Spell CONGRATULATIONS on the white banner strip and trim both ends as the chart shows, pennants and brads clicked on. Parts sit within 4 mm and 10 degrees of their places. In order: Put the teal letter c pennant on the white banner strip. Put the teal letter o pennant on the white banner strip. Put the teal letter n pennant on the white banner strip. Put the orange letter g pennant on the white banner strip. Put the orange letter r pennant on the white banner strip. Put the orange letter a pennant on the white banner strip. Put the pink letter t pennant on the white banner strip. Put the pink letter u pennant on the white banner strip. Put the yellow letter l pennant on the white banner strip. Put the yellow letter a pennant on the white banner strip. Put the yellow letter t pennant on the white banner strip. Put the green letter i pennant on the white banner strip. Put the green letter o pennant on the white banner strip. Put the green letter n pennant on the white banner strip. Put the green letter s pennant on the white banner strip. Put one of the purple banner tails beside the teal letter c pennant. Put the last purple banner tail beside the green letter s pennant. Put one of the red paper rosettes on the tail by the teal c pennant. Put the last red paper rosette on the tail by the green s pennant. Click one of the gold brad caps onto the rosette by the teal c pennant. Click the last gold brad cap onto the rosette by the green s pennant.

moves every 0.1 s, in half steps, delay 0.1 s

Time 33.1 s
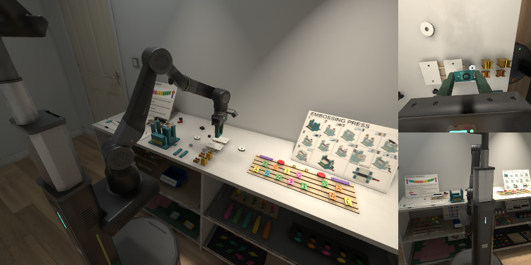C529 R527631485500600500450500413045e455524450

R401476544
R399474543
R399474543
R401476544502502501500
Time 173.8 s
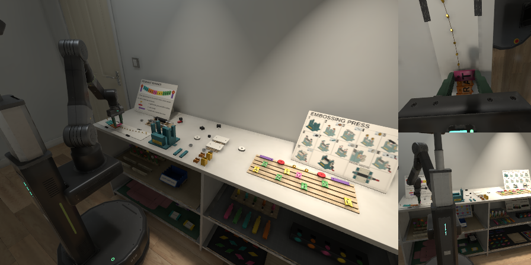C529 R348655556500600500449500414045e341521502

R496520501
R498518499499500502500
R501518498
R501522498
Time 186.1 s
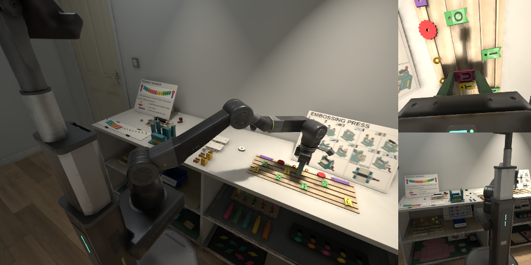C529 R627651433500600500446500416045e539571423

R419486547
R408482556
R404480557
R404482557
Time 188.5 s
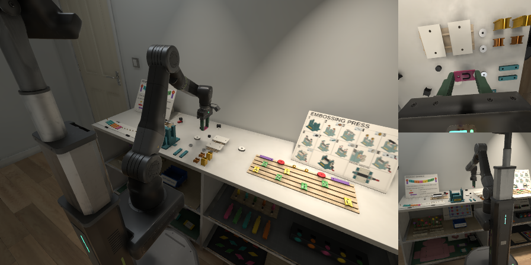C529 R507633509501600499447500415045e465523444

R406486558
R404486555
R404486555
R406486556
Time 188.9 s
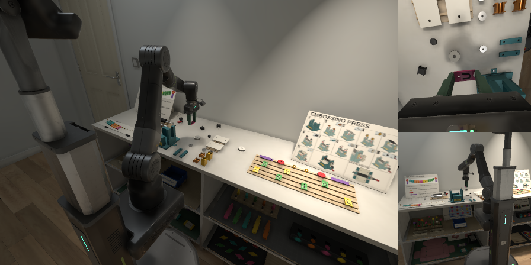C529 R486630522501600499447500415045e456523448

R406486556502498501500
R404486555
R404486555
R404488555
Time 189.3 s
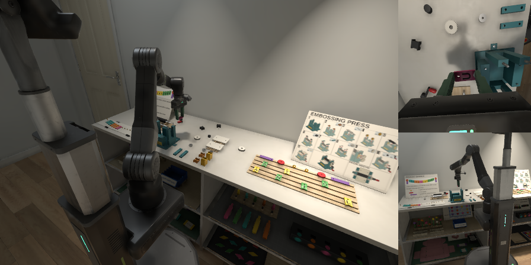C529 R465627534501600500448500415045e447526453

R405488553
R403488546
R400490541
R398500533
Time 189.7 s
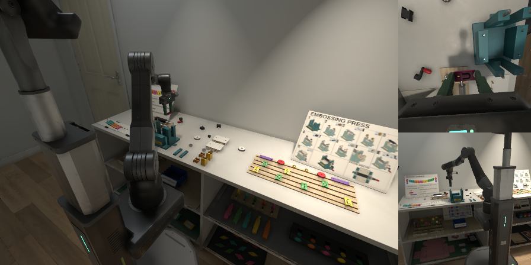C529 R443625546501600500448500415045e438530460

R398512526
R397524520
R397532514
R397534507
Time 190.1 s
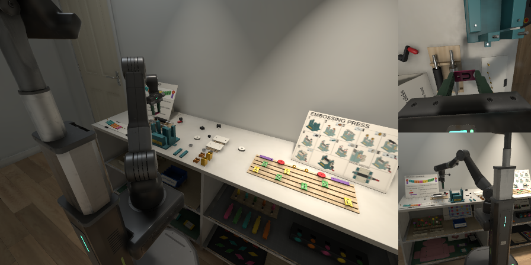C529 R421629552501600500448500415045e428536465

R395536505
R396538501499498502500
R397538497
R398538495
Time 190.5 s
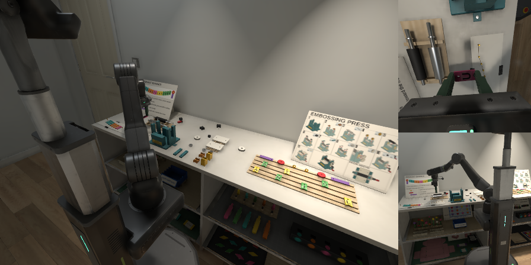C529 R397638553501600499449500414045e416543469

R396538493
R396538493
R398538493
R403538492
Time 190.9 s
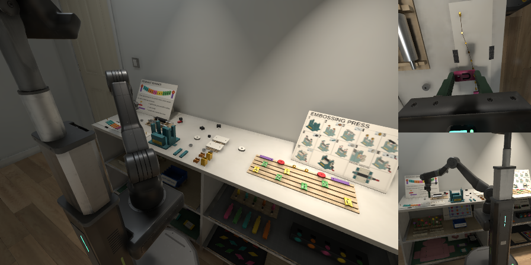C529 R375646552501600499449500414045e404551471

R408536494
R429528495
R454518496
R478506496
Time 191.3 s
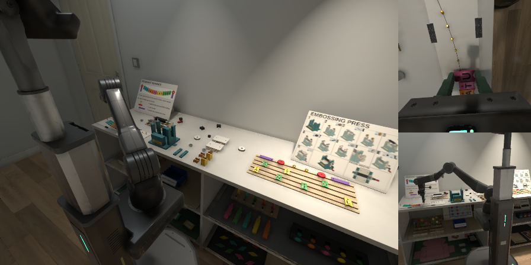C529 R357654551501600499449500414045e393561472

hold
R501498498
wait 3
R503498497
R505498495
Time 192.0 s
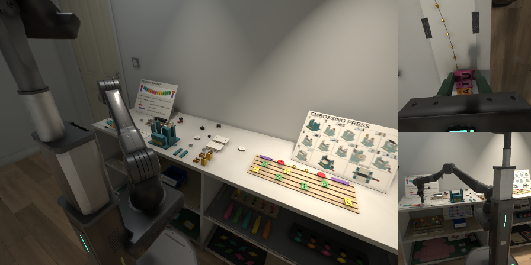C529 R355655551500600499449499414045e391563472

hold
hold
hold
R492502506
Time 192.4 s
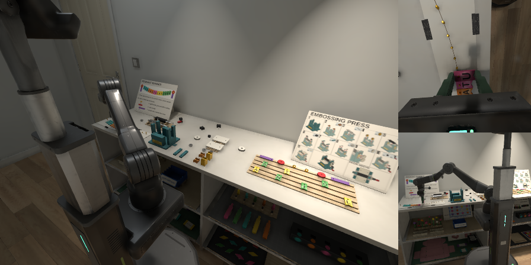C529 R355654551500600499449499414045e391562472

R486506513502500501500
R486514513
R492518508
R495518503
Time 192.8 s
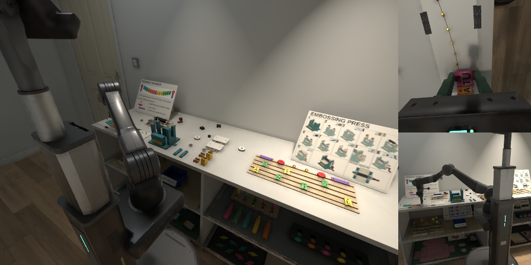C529 R353656553500600500449500414045e390566474

R498516499
R501518498
R502522499
R501524498
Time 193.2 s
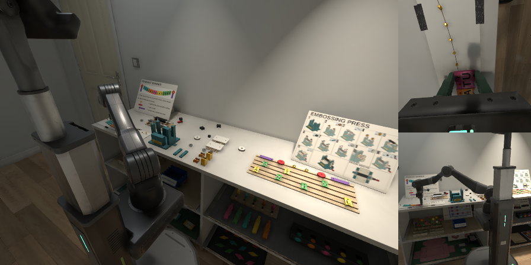C529 R352661554500600500449500414045e389569475

R501522498
R500512500
R501502498
R501498498
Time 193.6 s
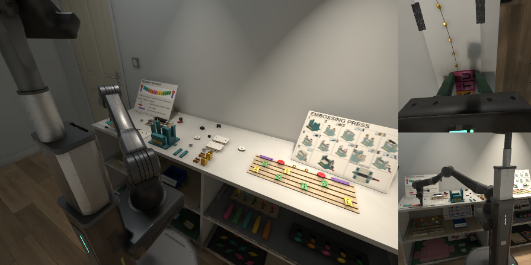C529 R352662554500600500448500414045e388570475

R501496498
hold
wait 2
R500498500
R500500500500500500512
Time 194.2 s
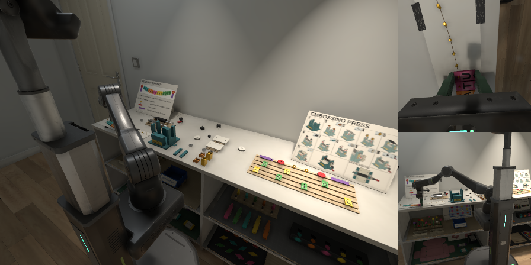C529 R352662554500600500448500414045e389569475

hold
hold
hold
R503496497
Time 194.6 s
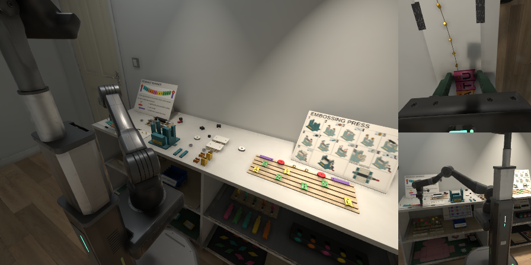C529 R352662554500600500448500414057e389570475

R503480497
R505462495
R515454490
R529456483
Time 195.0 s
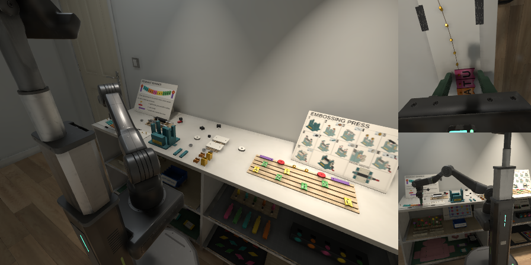C529 R353658554500600500448500414057e389568474

R550454474
R570450463
R582446456
R587446453
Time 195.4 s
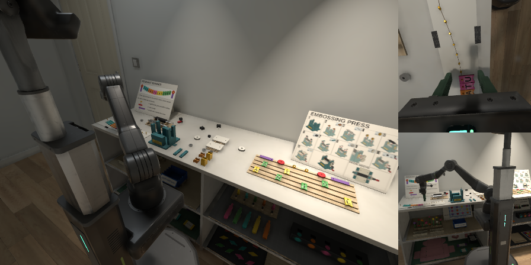C529 R363648548500600500448500414057e396554469

R589448454
R587446453
R587446453
R588448451
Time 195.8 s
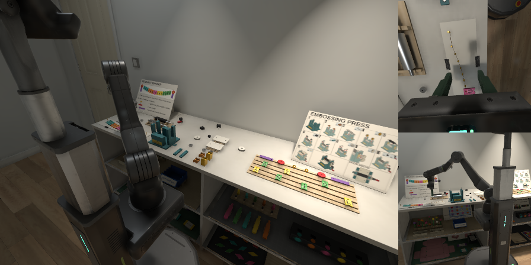C529 R382637539500600500448500414057e409537459

R590450452
R592452452
R594458451
R595466449
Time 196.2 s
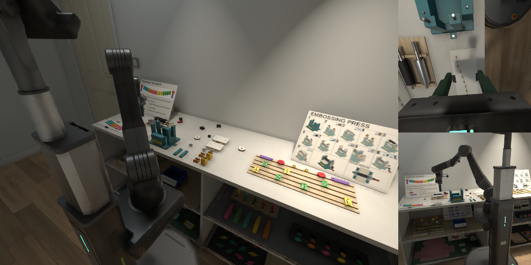C529 R402626528500600500448500414057e421525447

R596472449501498498500
R599476448
R599482448
R599490448
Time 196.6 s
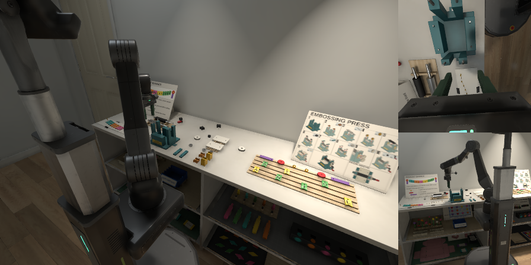C529 R423620517500600501449501414057e432518435

R599496448
R601498446
R601500446498498499500
R599502448
